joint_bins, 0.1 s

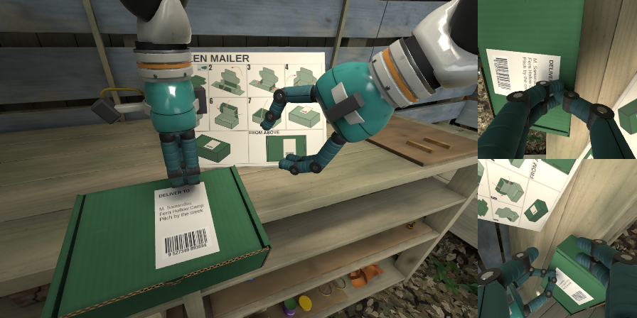R joints 50 82 -60 138 30 -47 -118, 436 -189 927, 65 36 -67, -58 -32 -74, 50, tips 0 -34 145, 12 33 146, -12 33 147. L joints 121 19 -122 83 -57 48 68, 455 -37 881, 4 0 -100, 100 -2 4, 0, tips 0 4 144, 12 0 145, -12 -2 145. Torso joints 480. Base. Head -20 30. Camera 193 -31 1059, 81 -30 -50, -34 -94 0

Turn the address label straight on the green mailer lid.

128 129 129 129 128 128 128 101 128 128 128 128 128 128 128 128 128 130 128 128 129 128 128 129 0 128 128 128 128 126 129 128 128 128 127 128 128 128 128 128
